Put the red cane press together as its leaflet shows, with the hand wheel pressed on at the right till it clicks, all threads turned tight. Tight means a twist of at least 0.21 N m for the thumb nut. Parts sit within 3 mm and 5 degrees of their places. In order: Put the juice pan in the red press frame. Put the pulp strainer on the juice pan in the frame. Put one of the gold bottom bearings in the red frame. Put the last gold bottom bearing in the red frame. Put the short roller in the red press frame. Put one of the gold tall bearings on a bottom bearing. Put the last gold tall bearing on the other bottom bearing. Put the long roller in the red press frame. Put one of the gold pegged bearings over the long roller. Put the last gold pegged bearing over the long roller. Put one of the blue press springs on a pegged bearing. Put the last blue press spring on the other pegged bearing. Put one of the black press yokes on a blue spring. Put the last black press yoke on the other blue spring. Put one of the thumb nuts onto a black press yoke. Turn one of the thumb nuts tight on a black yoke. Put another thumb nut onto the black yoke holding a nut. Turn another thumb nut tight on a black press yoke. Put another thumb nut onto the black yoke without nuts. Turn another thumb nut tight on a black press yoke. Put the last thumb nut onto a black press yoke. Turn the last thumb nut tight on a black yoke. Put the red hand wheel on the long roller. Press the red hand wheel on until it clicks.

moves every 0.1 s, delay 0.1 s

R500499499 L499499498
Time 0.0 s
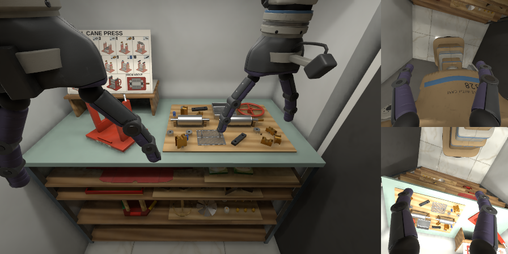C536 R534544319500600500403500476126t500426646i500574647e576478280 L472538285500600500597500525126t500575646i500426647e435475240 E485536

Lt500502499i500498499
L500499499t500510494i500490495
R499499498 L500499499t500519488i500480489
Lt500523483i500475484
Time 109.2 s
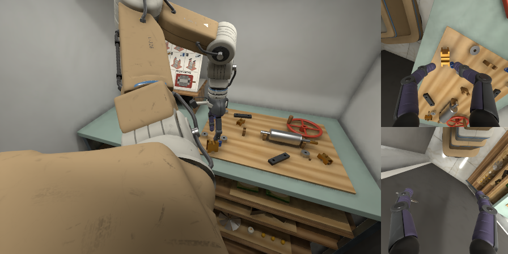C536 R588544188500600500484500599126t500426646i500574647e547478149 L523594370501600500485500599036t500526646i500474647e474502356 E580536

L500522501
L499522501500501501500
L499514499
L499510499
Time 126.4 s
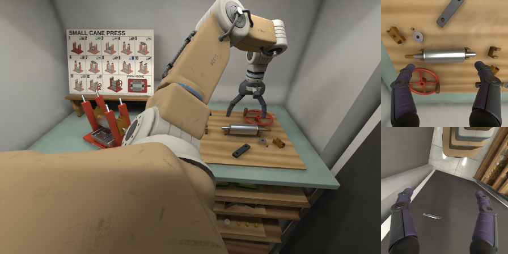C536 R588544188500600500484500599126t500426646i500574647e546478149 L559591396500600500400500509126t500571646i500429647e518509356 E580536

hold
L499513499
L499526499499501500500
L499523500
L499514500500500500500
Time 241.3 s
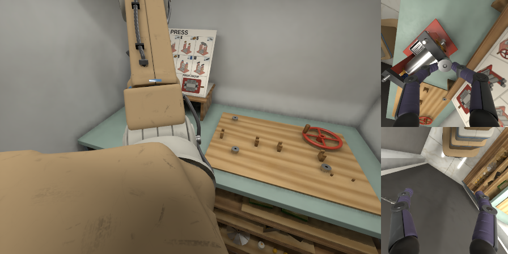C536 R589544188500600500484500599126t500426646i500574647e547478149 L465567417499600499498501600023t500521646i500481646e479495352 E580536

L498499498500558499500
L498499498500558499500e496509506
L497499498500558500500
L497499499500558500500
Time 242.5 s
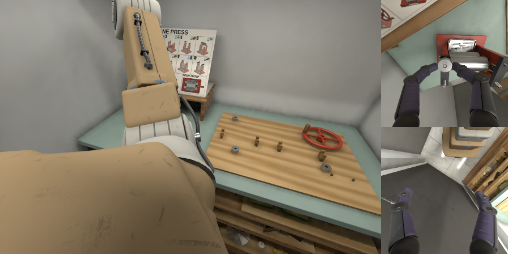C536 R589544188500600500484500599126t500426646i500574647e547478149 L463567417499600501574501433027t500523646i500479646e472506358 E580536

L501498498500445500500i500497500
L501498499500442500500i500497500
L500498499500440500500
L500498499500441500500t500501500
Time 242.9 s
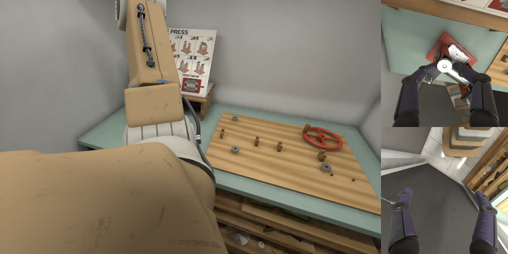C536 R589544188500600500484500599126t500426646i500574647e547478149 L464567417500600500600500502033t500526646i500476646e476501356 E580536

L499498500501442500500
L499498500501442501500
L499498499500442501500
L499499499500441500500
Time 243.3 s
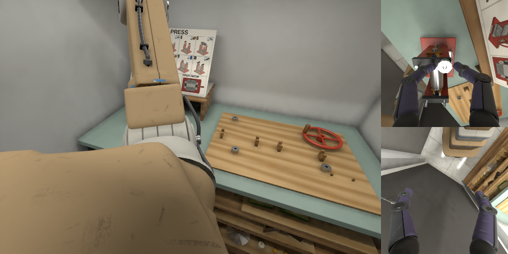C536 R589544188500600500484500599126t500426646i500574647e547478149 L464567417500600500562500579035t500527646i500475646e478497353 E580536

L499498499501442500500
L499498499501441501500
L499498499500441501500
L499498499500442500500
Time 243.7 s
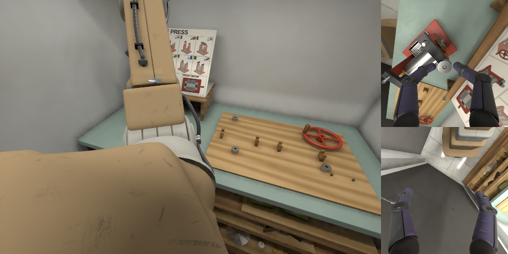C536 R588544188500600500484500599126t500426646i500574647e547478149 L464567417500600500488500599035t500527646i500474646e478495352 E580536

L499499499500442500500
L499499499500443500500
L500498498500442500500
L500498498500442500500
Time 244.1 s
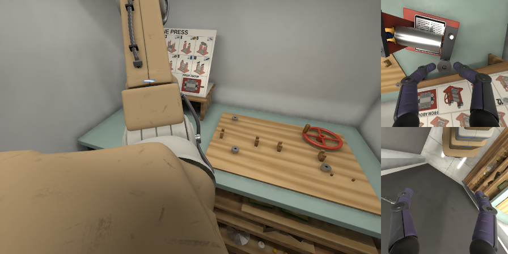C536 R588544188500600500484500599126t500426646i500574647e547478149 L464567418500600500415500553035t500527646i500474646e477496352 E580536

L499498499500441500500e501505505
L499499499500442500500
L499499499500441500500
L499499498499442500500
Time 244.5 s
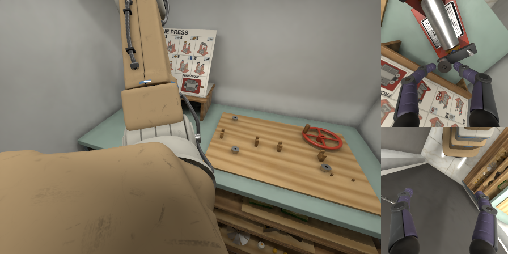C536 R589544188500600500484500599126t500426646i500574647e547478149 L464567418500600500409500458035t500527646i500474646e477497354 E580536

L499498498499440500500
L500499499500441500500
L500499499500442500500t500499500i500501500e507514510
L499499498500446500500t500495500i500505500
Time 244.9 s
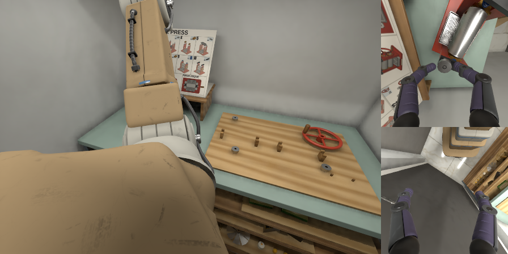C536 R589544188500600500484500599126t500426646i500574647e547478149 L464567418500600500475500403035t500527646i500474646e479503358 E580536

L499499498500454500500
L499499498500469500500t500495500
L499499498500487500500t500495500i500505500
Lt500495500
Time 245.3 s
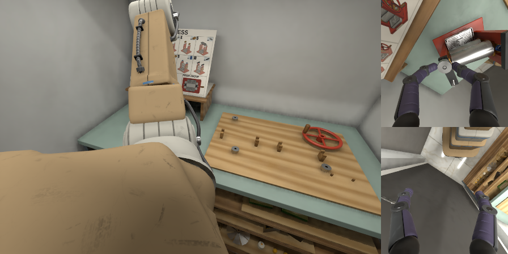C537 R588544188500600500484500599126t500426646i500574647e547478149 L464567417500600500542500409027t500522646i500479646e482507361 E580536

L499498498500500500500t500499499i500502499
Lt500495498i500508497
L499499499t500491496i500514494
L499498499500512500500t500489496i500516494
L499498498500531500500t500489496
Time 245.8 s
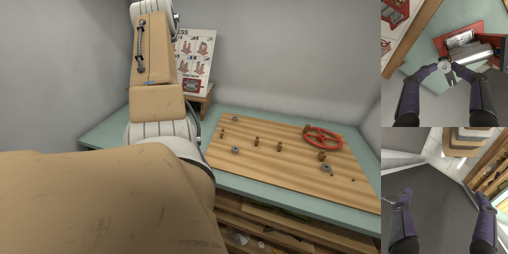C537 R588544188500600500484500599126t500426646i500574647e547478149 L464567417500600500544500410023t500520646i500480646e482508361 E580536

L499498498500546500500
L499498498500554500500
L499498499500557500500
L499498499500558499500
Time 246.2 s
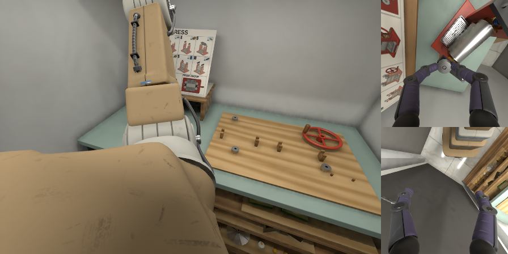C537 R588544188500600500484500599126t500426646i500574647e547478149 L464567417500600499485499401022t500520646i500480646e479503358 E580536

L499498499501558499500
L499498499501558500500
L499497499501557500500
L499498499500557500500
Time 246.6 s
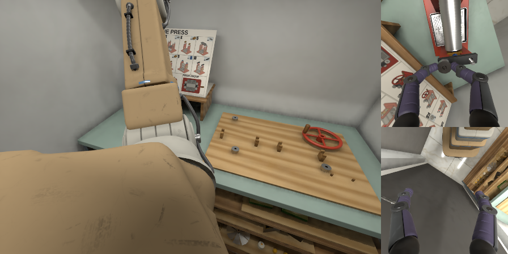C536 R588544188500600500484500599126t500426646i500574647e547478149 L464567417500600500420500440023t500520646i500481646e478498355 E580536

L499498499500557500500
L499498499500558500500
L499498499500557500500
L499498499501557499500
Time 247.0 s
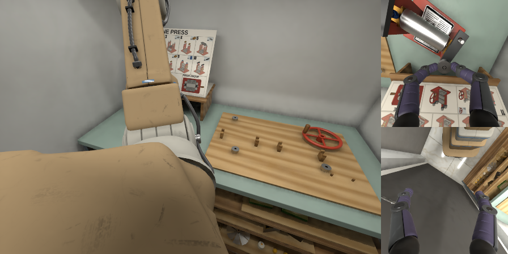C536 R589544188500600500484500599126t500426646i500574647e547478149 L464567417500600499405500532022t500520646i500481646e478496353 E580536

L500498499501557499500
L500498499500558500500
L500498499500557500500
L500498498500558500500
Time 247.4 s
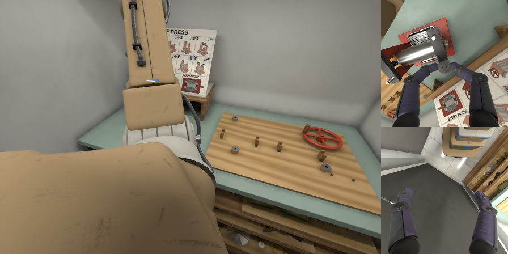C536 R589544188500600500484500599126t500426646i500574647e547478149 L464568418500600500463500593022t500520646i500480646e478495352 E580536

L499498498500558499500
L499498499500557499500
L499498498500557499500
L499498498500557500500e496510507
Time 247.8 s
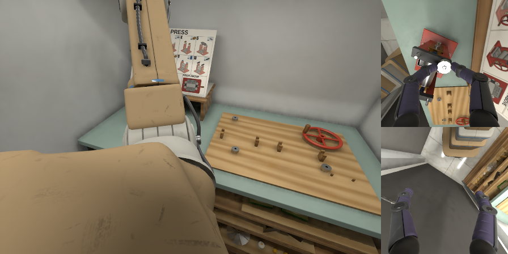C537 R589544188500600500484500599126t500426646i500574647e547478149 L464568417500600499538501593022t500520646i500480646e478496353 E580536

L499498498500558500500
L499498498500557499500
L499498498500558499500
L499498498500557500500
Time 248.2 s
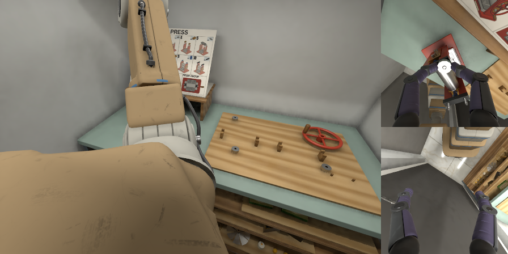C537 R589544188500600500484500599126t500426646i500574647e547478149 L464568417500600500598500520022t500520646i500481646e476500355 E580536

L499498498500557500500
L499498498499557499500
L499498498499553500500t500495498i500507498
L499498498500545500500t500501500i500499500
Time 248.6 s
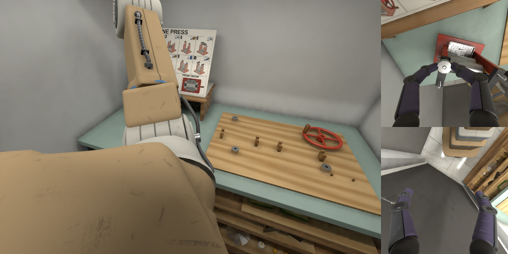C537 R588544188500600500484500599126t500426646i500574647e547478149 L464568417500600500579500439023t500520646i500480646e472506358 E580536

L499498498500519500500t500502500i500497500e498504502
L499498498500483499500t500504500i500496500
L500498498500457500500i500496500
L500499499500446500500t500503500
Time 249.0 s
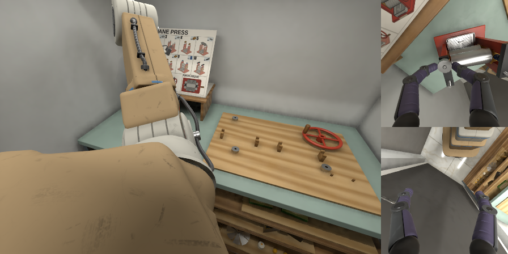C537 R589544188500600500484500599126t500426646i500574647e547478149 L464568417500600500561500421028t500523646i500478646e471508359 E580536

L499499499500443500500t500502500
L499498499501442500500i500499500
L499498499501443500500t500501500i500499500
L499498498501444500500
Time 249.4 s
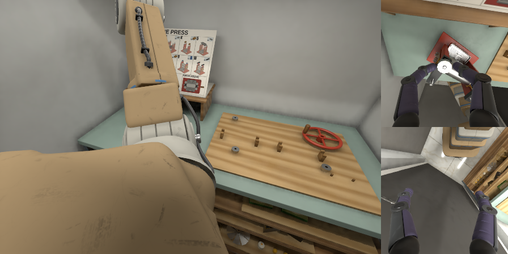C537 R589544188500600500484500599126t500426646i500574647e547478149 L464568417500600499598500482033t500525646i500475646e475502356 E580536

L499498498500443500500
L500498499500443501500
L500499499500442501500
L499498499501443501500
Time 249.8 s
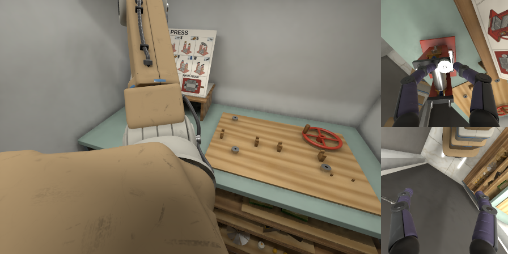C536 R589544188500600500484500599126t500426646i500574647e547478149 L464568417501600499578500563035t500526646i500475646e477498354 E580536

L499498499501443500500
L499498499500443500500
L500498499500444500500
L500498499500444501500
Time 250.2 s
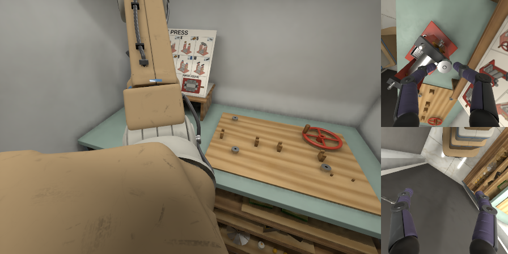C536 R589544188500600500484500599126t500426646i500574647e547478149 L464568417500600500490500600035t500526646i500475646e478496352 E580536

L499498499500443501500
L499499499500443500500
L499499498500443500500
L499498498500443500500
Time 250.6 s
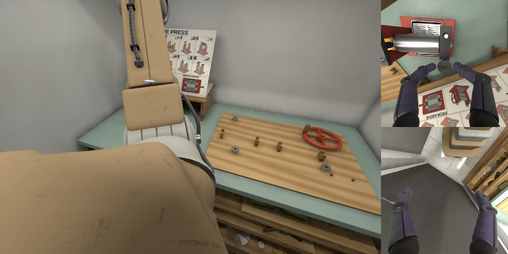C536 R589544188500600500484500599126t500426646i500574647e547478149 L464568418500600500418500558035t500526646i500475646e477496352 E580536

L499498499500442500500
L500499499500442500500
L500499499500442500500
L499499498500443500500
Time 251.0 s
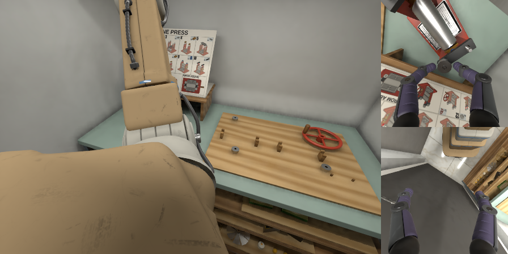C536 R589544188500600500484500599126t500426646i500574647e547478149 L464568418500600500403500474035t500526646i500475646e477498354 E580536

L499498498499443500500
L499498498499444500500
L499499499500443500500e506512509
L499499499500444500500t500499500
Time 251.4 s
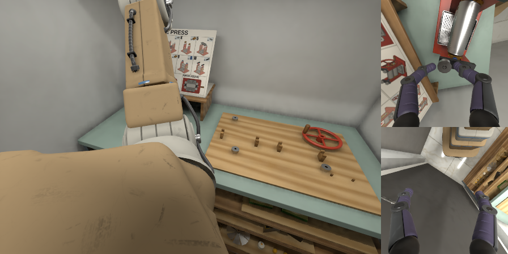C536 R589544188500600500484500599126t500426646i500574647e547478149 L464567417500600500457500410035t500526646i500475646e479502358 E580536

L499499498500447500500t500495500i500504500
L499499498500454500500
L500499498500469500500t500496500
L500499498500487500500i500504500
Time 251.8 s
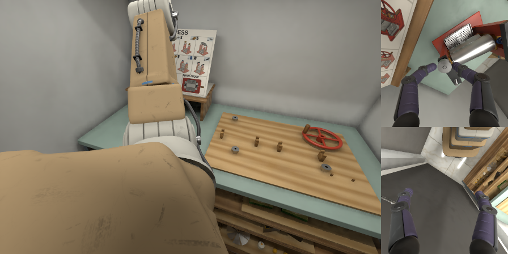C536 R589544188500600500484500599126t500426646i500574647e547478149 L464568417500600500534500406029t500523646i500477646e481508361 E580536

Lt500501500i500504500
Lt500499500i500499500
Lt500496499i500505498
Lt500491497i500511496
hold
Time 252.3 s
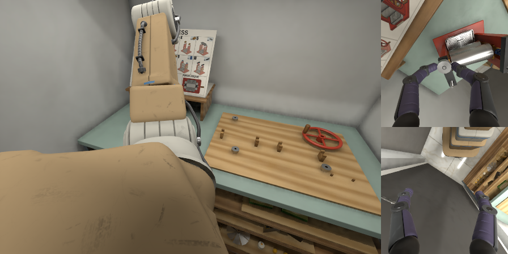C537 R588544188500600500484500599126t500426646i500574647e547478149 L464568417500600500544500410026t500521646i500478646e482509362 E580536

Lt500493498i500511497
hold
Lt500493498i500511497
hold
Li500512496
L499498498500504500500t500492497
L499498498500521500500
L499499498500539500500i500513496
L499498498500551500500
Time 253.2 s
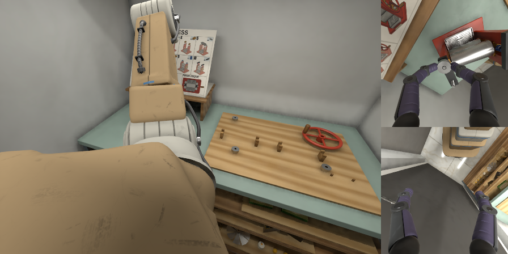C537 R588544188500600500484500599126t500426646i500574647e547478149 L464568417500600500532500405023t500520645i500480646e481508361 E580536

L499498498500556500500t500490497i500515495
L499498498500557500500
L499498498500557500500
L499498499500557500500
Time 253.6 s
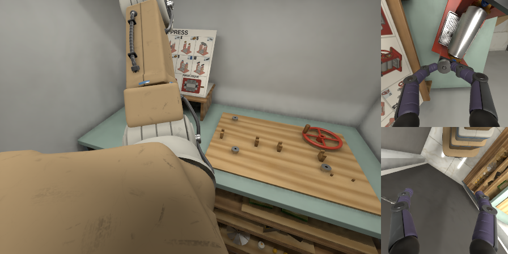C536 R588544188500600500484500599126t500426646i500574647e547478149 L464568417500600500453499412023t500519646i500480646e479502357 E580536

L500498499500558499500
L500498499500557499500
L499499498501556500500
L499498498501558500500
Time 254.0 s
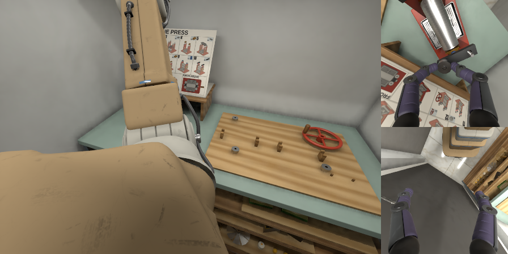C536 R589544188500600500484500599126t500426646i500574647e547478149 L464568417500600499405500468023t500520646i500480646e478498354 E580536

L500498499500557500500
L500499499500556500500
L500499498500558499500
L500498498500558499500
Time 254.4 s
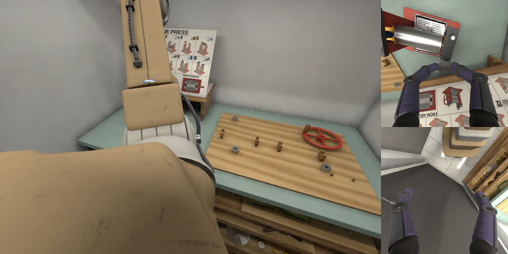C536 R589544188500600500484500599126t500426646i500574647e547478149 L464568417499600500420500560023t500520646i500481646e478495352 E580536

L500498499500558500500
L500499499500557500500
L500499498500557499500
L500498498500557499500
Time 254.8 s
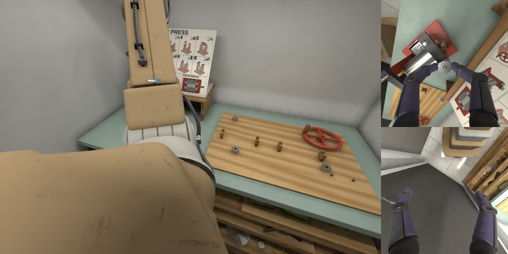C537 R589544188500600500484500599126t500426646i500574647e547478149 L464568417499600499484500599023t500520646i500481646e479495352 E580536

L500499498500558499500t500489496i500513496
L500499498500559500500e497510507
L500498498500558500500
L499499498500556500500
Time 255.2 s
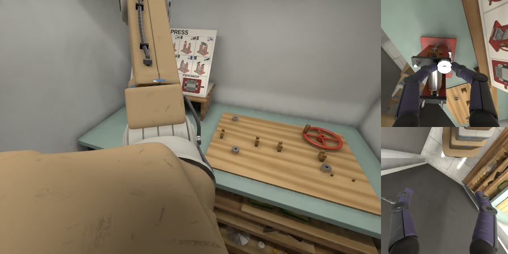C537 R589544188500600500484500599126t500426646i500574647e547478149 L464568417500600500574500568023t500520646i500480646e478497353 E580536

L499499498500558499500
L499499498499557499500
L499499498499558500500
L499499498500557500500
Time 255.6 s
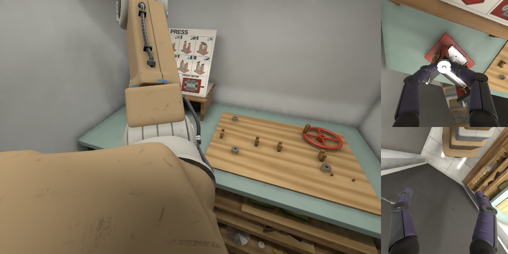C537 R589544188500600500484500599126t500426646i500574647e547478149 L464568417500600500599500488023t500519646i500480646e476501356 E580536

L499499498500556499500t500493498i500510497
L499499498500550499500t500498499i500503499
L499499498500535500500t500501500i500499500e496507503
L499499498499500500500t500503500i500497500
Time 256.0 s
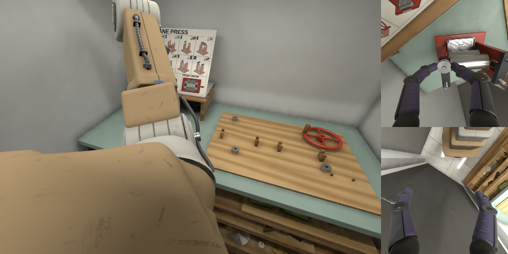C537 R589544188500600500484500599126t500426646i500574647e547478149 L464568417500600500559500419024t500520646i500480647e471507359 E580536

L499499498499468500500t500505500i500495500
L499499498500451500500t500504500
L500498499501445500500
L500498499501442500500t500501500
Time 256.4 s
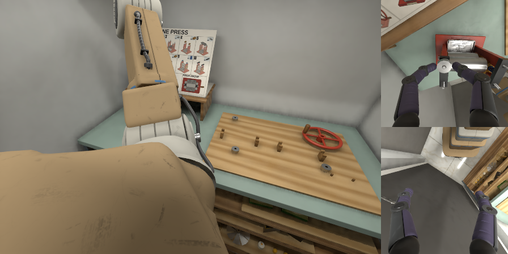C536 R589544188500600500484500599126t500426646i500574647e547478149 L464568417500600499581499441033t500525646i500475647e473504358 E580536

L499498499501443500500t500501500
L499498499501443500500
L499498499500443501500t500501500
L499498499500442501500
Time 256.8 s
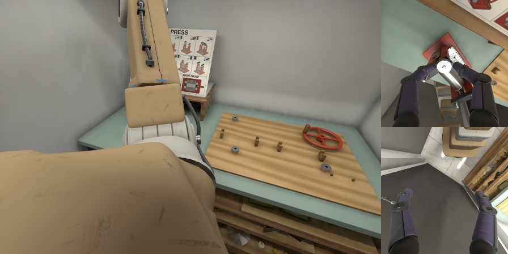C536 R589544188500600500484500599126t500426646i500574647e547478149 L464568417501600500597499524035t500526646i500474647e477499355 E580536

L499498499500442500500
L499498498501443500500
L500498498501443501500
L500498499500442501500
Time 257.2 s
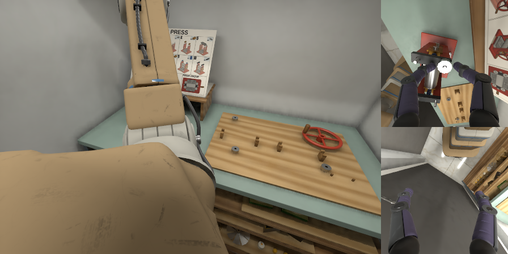C536 R589544188500600500484500599126t500426646i500574647e547478149 L464568417501600500544500590036t500526646i500474647e478496353 E580536

L499498499500442500500
L499499499500443500500
L499498499500443500500
L499498499500443500500
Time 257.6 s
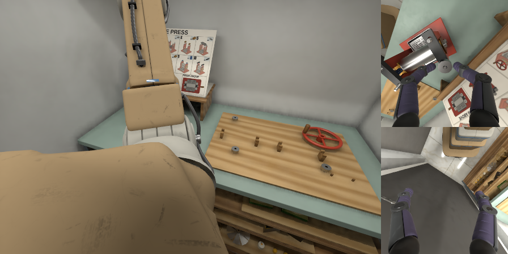C536 R589544188500600500484500599126t500426646i500574647e547478149 L464568417500600500460500591036t500526646i500474647e478495352 E580536

L499498499500443500500
L499499499500443501500
L499499498499443501500
L499499498500443500500
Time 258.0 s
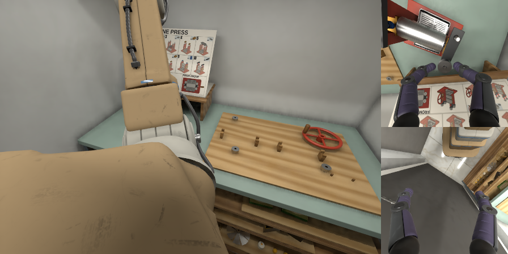C536 R589544188500600500484500599126t500426646i500574647e547478149 L464568417500600500408500538036t500526646i500474647e477496353 E580536

L499499499500444500500
L499498498500442500500
L500498498500443500500
L500499498500443500500
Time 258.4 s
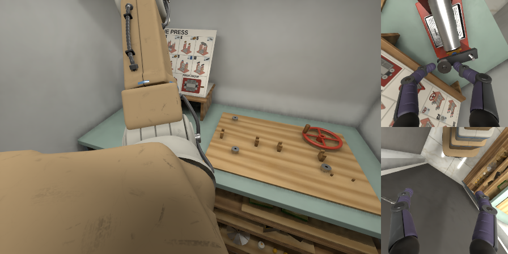C536 R589544188500600500484500599126t500426646i500574647e547478149 L464568417500600500416500445036t500526646i500474647e478499355 E580536

L499499499500442500500e506512509
L499499499500444500500
L499499498500445500500t500495500i500505500
L499499498500451499500
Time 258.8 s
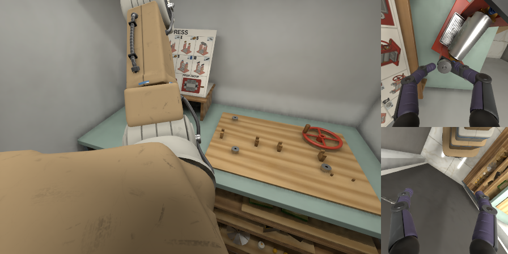C536 R588544188500600500484500599126t500426646i500574647e547478149 L464568417500600500477500403036t500526646i500474647e480504359 E580536

L499499498500462499500i500505500e504507505
L499499498500478500500t500495500i500502500
L499498498t500495500i500500499
Lt500498500
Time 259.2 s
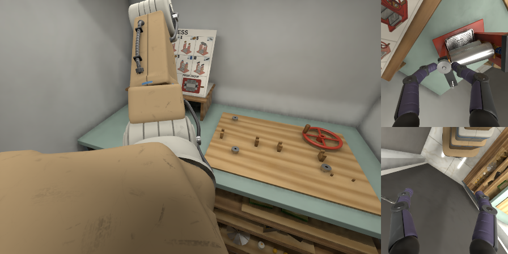C537 R588544188500600500484500599126t500426646i500574647e547478149 L464568417500600500544500410027t500521646i500478647e481508361 E580536

Lt500497499i500508498
L499498499500505500500t500494497i500514496
L499498499500521500500t500493497
L499498498500539500500t500492497
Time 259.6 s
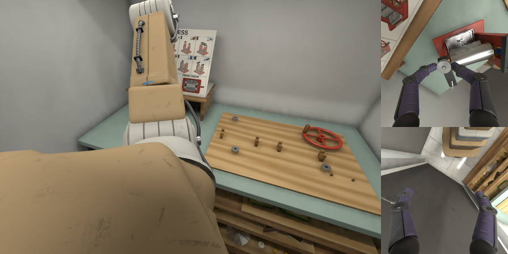C536 R588544188500600500484500599126t500426646i500574647e547478149 L464568417500600500542500409025t500520646i500479646e481508361 E580536

L499498498500551500500
L500498498500555500500t500491497i500513496
L500498498500557500500t500490497i500514496
L499498498500557500500t500489496i500516495
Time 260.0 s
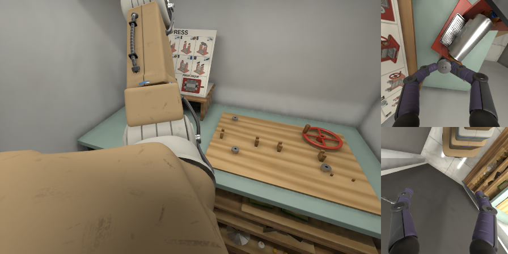C537 R589544188500600500484500599126t500426646i500574647e547478149 L464568417500600500474500404024t500520646i500479646e479503358 E580536

L499498498500557500500
L500498498500558499500
L500498498500557499500
L500498498500557500500
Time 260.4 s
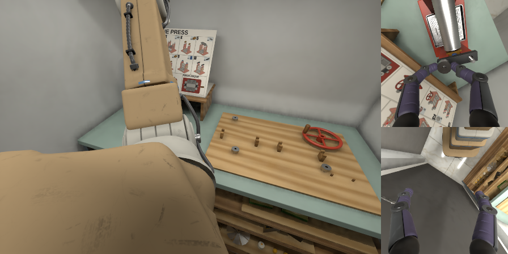C537 R589544188500600500484500599126t500426646i500574647e547478149 L464568417500600499409500458023t500520646i500480646e477498354 E580536

L500498498500558500500
L500498498500557500500
L499498498501557499500
L499498498500558499500
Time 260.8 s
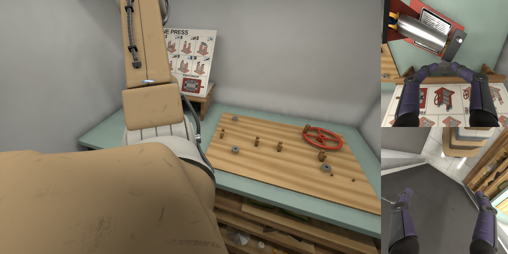C537 R589544188500600500484500599126t500426646i500574647e547478149 L464568417499600499409500541023t500521646i500481646e478496352 E580536

L499498499500557500500
L500498499500557500500
L500498498501558500500
L499498498501557500500
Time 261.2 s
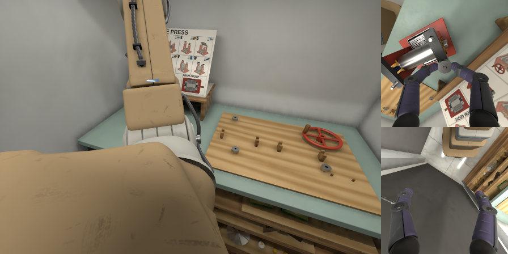C537 R589544188500600500484500599126t500426646i500574647e547478149 L464568417500600499474501597023t500521646i500481646e478495352 E580536

L500498498500557500500
L500498498499557500500i500513496e498510507
L499498498500557499500
L499498498500557499500
